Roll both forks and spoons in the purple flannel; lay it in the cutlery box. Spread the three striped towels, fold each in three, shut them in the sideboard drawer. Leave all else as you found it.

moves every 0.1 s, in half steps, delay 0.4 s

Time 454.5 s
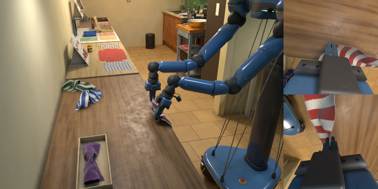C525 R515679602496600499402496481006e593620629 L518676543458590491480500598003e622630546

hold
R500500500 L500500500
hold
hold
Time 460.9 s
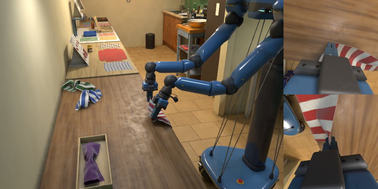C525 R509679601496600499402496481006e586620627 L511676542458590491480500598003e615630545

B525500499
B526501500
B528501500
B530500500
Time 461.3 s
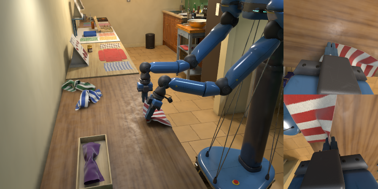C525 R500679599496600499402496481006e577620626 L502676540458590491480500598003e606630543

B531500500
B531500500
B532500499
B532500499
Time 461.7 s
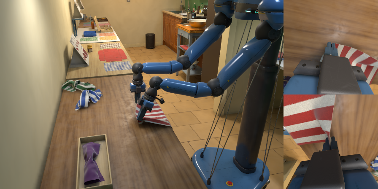C525 R489679597496600499402496481006e568620624 L492676538458590491480500598003e597630541

B533500500
B533500500
B533500500
B533501500
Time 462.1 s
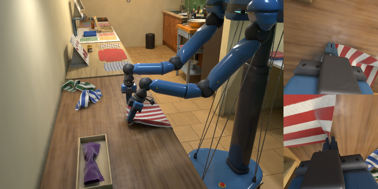C525 R475679594496600499402496481006e555620621 L477676535458590491481500598003e583630538

B533501500
B531500499
B530500499
B529500500
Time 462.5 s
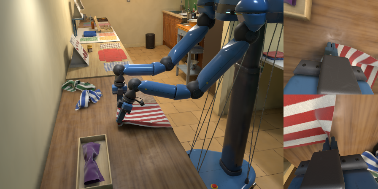C525 R460679591496600499402496481006e540620618 L463676532458590491480500598003e569630535

B529500500
B527500500
B525500500
B523500500
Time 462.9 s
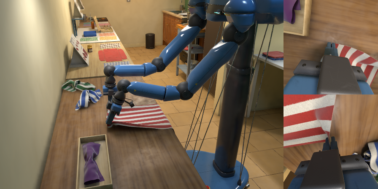C525 R447679589496600499402496481006e526620615 L449676530458590491481500598003e555630532

B522500499
B519500499
B517500500
B515500500
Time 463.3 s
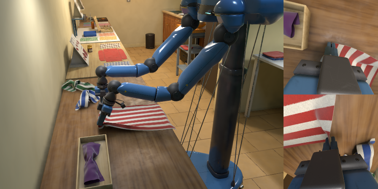C525 R434679586496600499402496481006e512620612 L436676527458591491481500598003e541630529

B513500500
B510500500
B507500500
B505500500
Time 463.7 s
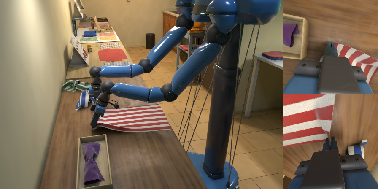C525 R426679585496600499402496481006e504620611 L428676526458590491481500598003e533630528

hold
hold
hold
hold
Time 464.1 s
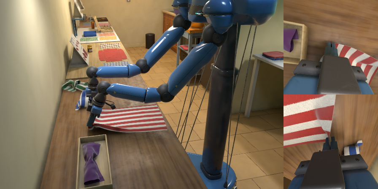C525 R422679584496600499402496481006e501620610 L425676525458591491481500598003e529630527

hold
hold
hold
hold
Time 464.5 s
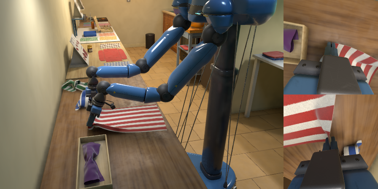C525 R423679584496600499402496481006e501620610 L425676525458590491481500598003e529630527

R500500497 L500500497
R496504495 L496504495501500498500
R492510491501500498500 L493510490501500496500
R487514488501500496500 L490514487501500496500
R485516486501498496500 L488516486501500496500
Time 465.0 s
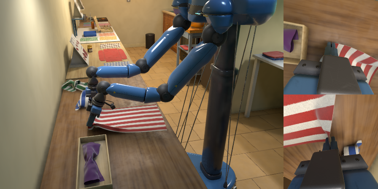C525 R422679584496600499402496481006e501620610 L425676525458590491481500598003e529630527

R488516489 L490516487502498494500
R492514494501500498500 L493514490
R492514497 L496516492501500498500
R492512497 L496516495
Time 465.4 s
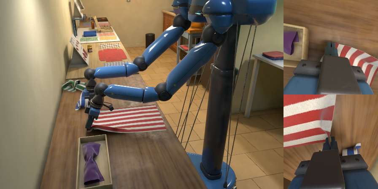C525 R420682582499600500402499481006e496613608 L423679522461592492481500598003e526627526

R494512498 L496514495
R496514499 L495514496
R496516499500500500500 L497514498
R497518500 L498512499
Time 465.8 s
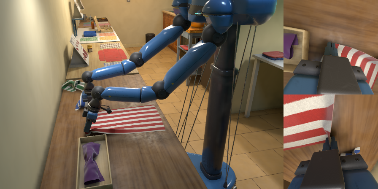C525 R418685580500600500402500481006e491607606 L421683520463593493480500598003e523625525

R499518502 L496508499
hold
hold
L497504500
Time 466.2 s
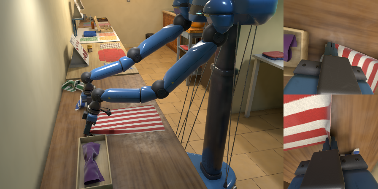C525 R417686580500600500402500480006e487600605 L421685520463593493481500598003e522624525

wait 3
L496506499
L494506501
hold
hold
R497518500500500500536e488470496 L496508495500500500540
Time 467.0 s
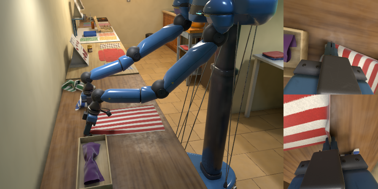C525 R417686580500600500402500480006e487599605 L421685520463593493481500598003e522624525

R497516500e476448492 L498508489
R500516503e486468495 L499508484
L500508483
L502506487
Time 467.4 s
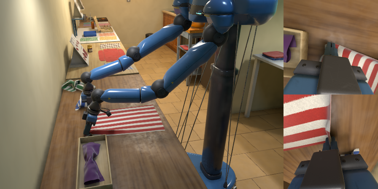C525 R417686580500600500402500480006e487599605 L421685520463593493481500598003e521623525

hold
hold
hold
hold
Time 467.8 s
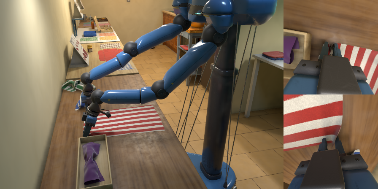C525 R416687580500600499402500480035e483592604 L420686517463592493481500598026e522624524

hold
hold
hold
R500500500e501498498 L500500500
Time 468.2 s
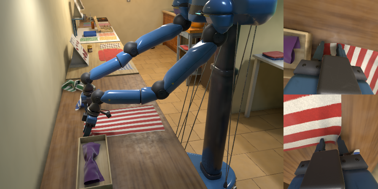C525 R417687580500600500402500480042e483592604 L421686517463592493481500598042e522624523

R500488500e501486498 L500488500e497480500
R500472500e503472500 L500472500e497466500
R500462500e500464500 L500462500500500500500e498460499
R502470501e500472500 L503470500e498470499
R502486501e500488500 L501486498e498486499
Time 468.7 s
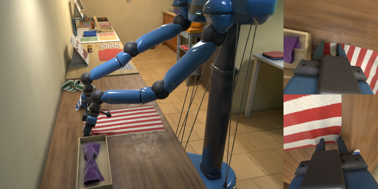C525 R417687580500600500402500480042e483591604 L421686517463593493481500598043e522624523

R500498500
hold
hold
hold
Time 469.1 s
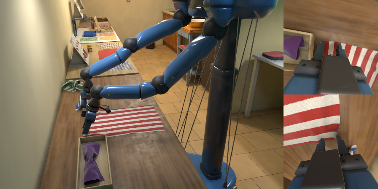C525 R417680580500600500402500480042e484585604 L421679517463593493481500598043e522617523

hold
R500498500502502501500 L502498501
R497500498500508503500
R495502496498516503500
